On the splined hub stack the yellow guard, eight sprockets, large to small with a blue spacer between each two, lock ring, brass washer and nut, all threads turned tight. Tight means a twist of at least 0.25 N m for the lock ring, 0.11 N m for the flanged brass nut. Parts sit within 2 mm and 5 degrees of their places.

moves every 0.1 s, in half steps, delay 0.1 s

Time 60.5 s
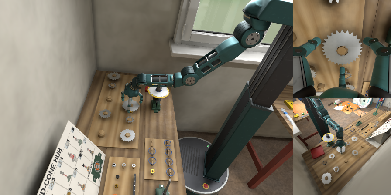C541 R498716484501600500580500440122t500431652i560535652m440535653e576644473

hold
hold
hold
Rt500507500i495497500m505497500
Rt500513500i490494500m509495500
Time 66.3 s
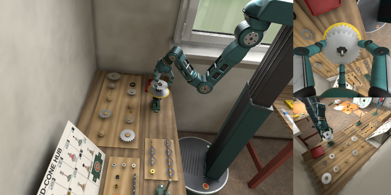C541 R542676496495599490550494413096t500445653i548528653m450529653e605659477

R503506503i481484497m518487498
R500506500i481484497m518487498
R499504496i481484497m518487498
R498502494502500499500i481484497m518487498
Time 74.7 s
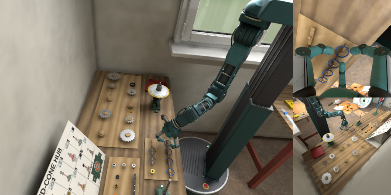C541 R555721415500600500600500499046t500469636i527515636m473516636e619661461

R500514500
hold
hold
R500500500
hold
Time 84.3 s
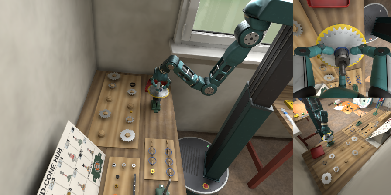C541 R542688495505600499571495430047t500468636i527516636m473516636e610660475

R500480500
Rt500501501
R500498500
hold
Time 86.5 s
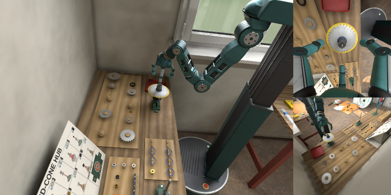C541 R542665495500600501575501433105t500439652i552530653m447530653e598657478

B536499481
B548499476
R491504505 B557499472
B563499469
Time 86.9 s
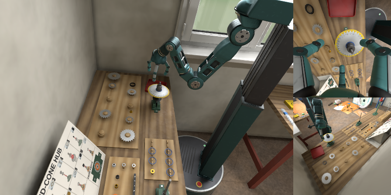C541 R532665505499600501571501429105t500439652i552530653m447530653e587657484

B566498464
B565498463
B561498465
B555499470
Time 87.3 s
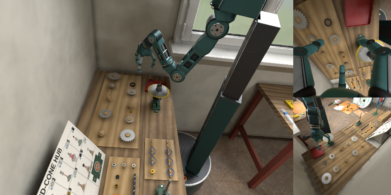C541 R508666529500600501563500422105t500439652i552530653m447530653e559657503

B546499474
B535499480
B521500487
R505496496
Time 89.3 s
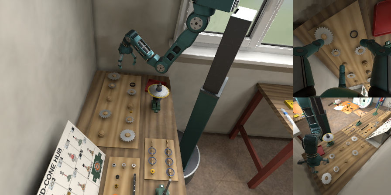C541 R479685554501600500554499416105t500439652i553530653m447530653e542654517

R435572538501504502500
R440564534501504502500
R449554528
R461542521503502503500
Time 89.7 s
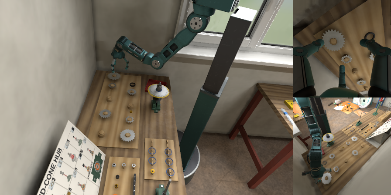C541 R466699562501600499551499414105t500439652i553530653m447530653e533649521

R472530515503502503500
R482518509
R491510505
R497504503
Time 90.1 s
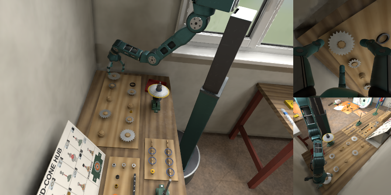C541 R460705564500600500550500413105t500439652i553530653m447530653e530646522

hold
hold
hold
hold
R499510498
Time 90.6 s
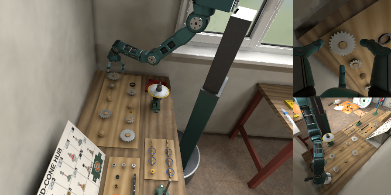C541 R460705565500600500550501413105t500439652i553530653m447530653e530646523

R499522498
R499538498497500499500
R499546498
R499542498
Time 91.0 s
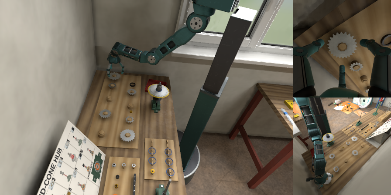C541 R460712564500600499550499413105t500439652i553530653m447530653e529645523

R499530498
R500516500
R500508500
hold
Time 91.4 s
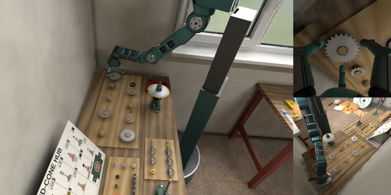C541 R460716564500600499550499413105t500439652i553530653m447530653e528644523

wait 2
Rt500507500i496498500m504498500
Rt500512500i491495500m509495500
Rt500512500i490494500m510494500
Ri490494500m510494500
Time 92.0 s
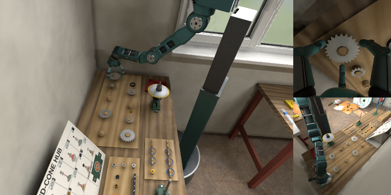C541 R460716564500600499550499413092t500447653i547527653m453527653e528644523

Rt500505500i490494496m510494495
Rt500509495i490494494m509495494
Rt500502500i496498500m504498500
Rt500508499i489493500m511494501
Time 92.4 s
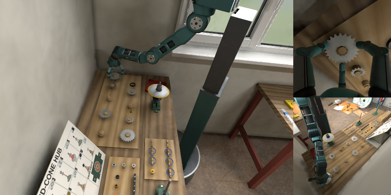C541 R460716564500600499550499413082t500451651i543525650m457525650e528645523

Rt500514499i482489499m518490499
Rt500515498i480488497m520489497
hold
hold
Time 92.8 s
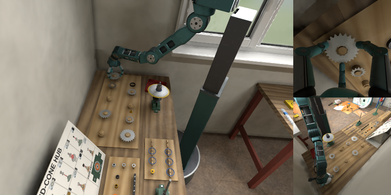C541 R460716564500600499550499413081t500452652i543525653m458524653e528644523

R500500500
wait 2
R500492500
R500480500
R500462500
R500444500
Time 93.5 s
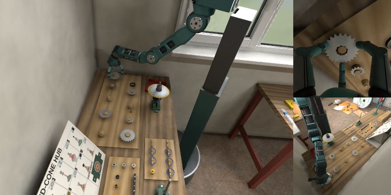C541 R460714564500600499550499413081t500452652i543525653m458524653e529645523

R500424500500498500500
R500410500500496500500
R500404500500496500500
R498402501500494500500
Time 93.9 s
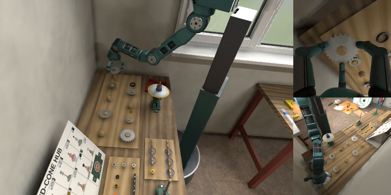C541 R460700564500600500551500414081t500452652i543525653m458524653e530646523

R499402503499494498500
R501404502499494498500
R500412500500494500500
R500424500
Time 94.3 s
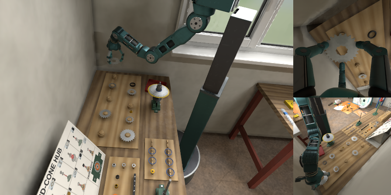C541 R460678564500600500555500416081t500452652i543525653m458524653e526643524

R500440500499496498500
R500458500
R498474501
R498486501
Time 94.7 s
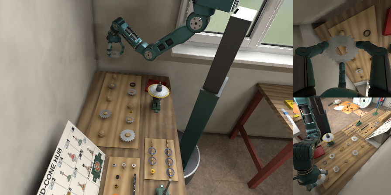C541 R460667564500600500557500418081t500452652i543525653m458524653e523640526

R500494500
hold
hold
hold
B498500501
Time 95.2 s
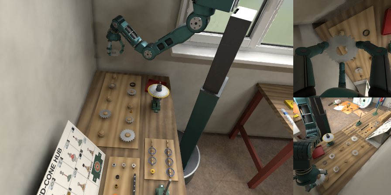C541 R460665564500600500557499418081t500452652i543525653m458524653e523639526

B490500501
B480500503
B468500505
B458500508
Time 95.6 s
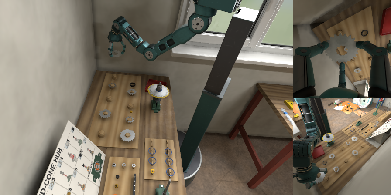C541 R466666561501600499557499418081t500452652i543525653m458524653e529639522

B449499509
B442499510
B436499509
B432499507
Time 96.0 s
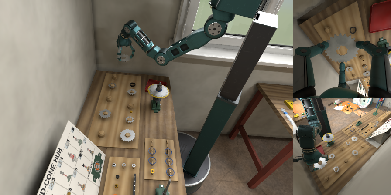C541 R485666546501600500558499419081t500452652i543525653m458524653e548639509

B430499508
B429499507
B430499507
B433499506
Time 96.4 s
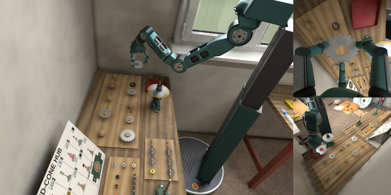C541 R509665529500600500560500420081t500452652i543525653m458524653e573639493

B438499506
B445499505
B454500503
B463500502
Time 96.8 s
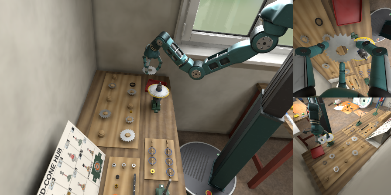C541 R529665515500600500562500421081t500452652i543525653m458524653e593640481

B473500502
B484500503
hold
hold
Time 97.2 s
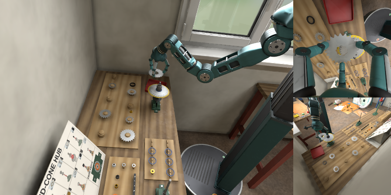C541 R535665511500600500562500422081t500452652i543525653m458524653e600640477

hold
hold
hold
hold
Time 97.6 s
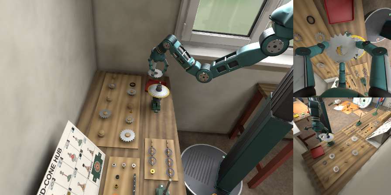C541 R534666511501600500562499422081t500452652i543525653m458524653e599639477

hold
R498500501
hold
hold
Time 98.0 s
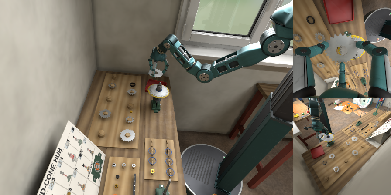C541 R534666511500600500562499422081t500452652i543525653m458524653e599639477

R505498490
R511498479501504502500
R520498458501506502500
R525500443500508500500
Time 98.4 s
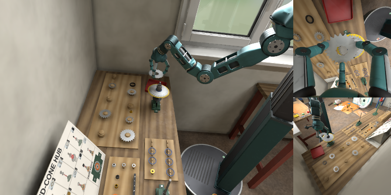C541 R536665507499600500560500420081t500452652i543525653m458524653e601642475

R528516438499508498500
R526532441501508497500
R518540459
R509538479500502500500
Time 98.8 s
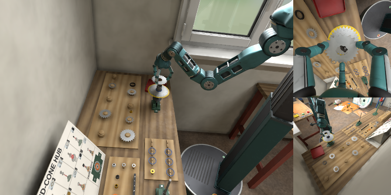C541 R541671496500600501556500417081t500452652i543525653m458524653e606647468

R502528495
R502516499
R500506500
hold
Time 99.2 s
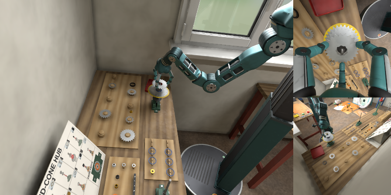C541 R542675495500600500556500417081t500452652i543525653m458524653e608649467

hold
hold
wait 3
R501500502496500501500
R501504504487502505500
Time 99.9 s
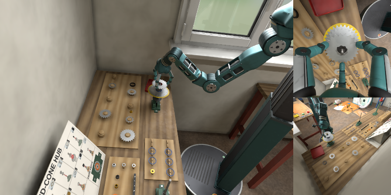C541 R542675495500600500556500417081t500452652i543525653m458524653e608649467

R502506506481502505500
R505508507479502506500
R502508506482500505500
R501508504
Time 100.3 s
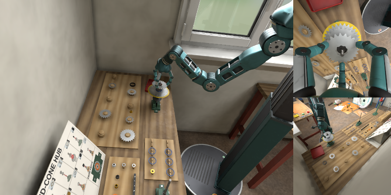C541 R542676496496599487555492417081t500452652i543525653m458524653e610649471

R500506500i481488495m520489495
hold
R498502494502500499500
R498500494506500498500
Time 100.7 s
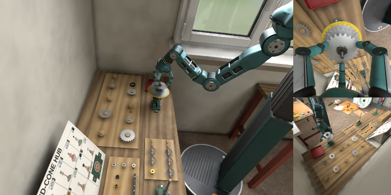C541 R542677496496599485555490417081t500452652i543525653m458524653e610649471

R498500494507500497500i481487495
R499498496511500496500
R499500496512500493500
R499500496514500492500
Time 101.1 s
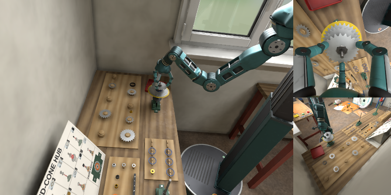C541 R542678495498599490555493417081t500452652i543525653m458524653e609649470

R499502498510500494500
R500506500
R501510502502500499500
R500512500
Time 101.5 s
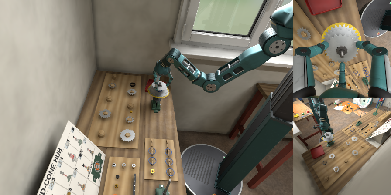C541 R542679495502600497555497417081t500452652i543525653m458524653e608649468

R500512500
R500512500
R500512500
R500512500t500514498i481487495
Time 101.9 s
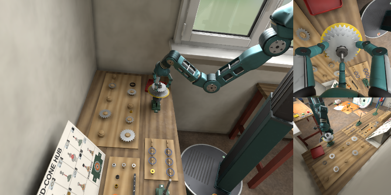C541 R542681495502600498555497417081t500452652i543525653m458524653e609649467

R500510500i481487495
R500510500i481487495
R500510500i481487495
R500512500i481487495
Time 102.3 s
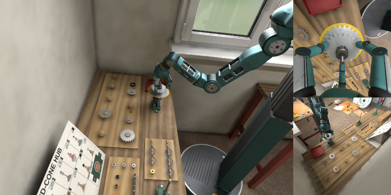C541 R542684495502600498555497417081t500452652i543525653m458524653e610650467

R500512500i481487495
R500510500i481487495
Ri481487495
Ri481487495
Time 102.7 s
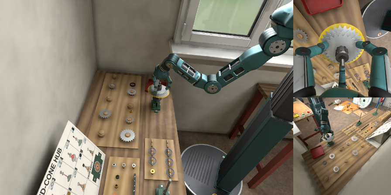C541 R542686495502600498555497417081t500452652i543525653m458524653e611650467

Ri481487495
Ri481487495
R500502500t500509499i488492498m512493497
Rt500501500i498499500m502499500
Rt500499500i501500500m499500500
Rt500498500i502501500m498501500
Rt500497500i503501500m497501500
Rt500496500i503502500m497502500
Rt500490500i507504500m492504500
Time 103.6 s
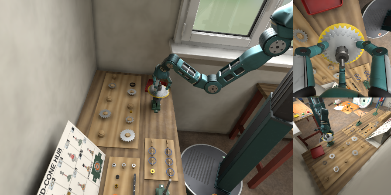C541 R542686495502600498555497417084t500451652i544526653m457525652e611650467

Rt500483500i511506500m489506500
Rt500478499i514508500m486508500
Rt500477499i515509500m485509500
Rt500486500i515509500m487508500
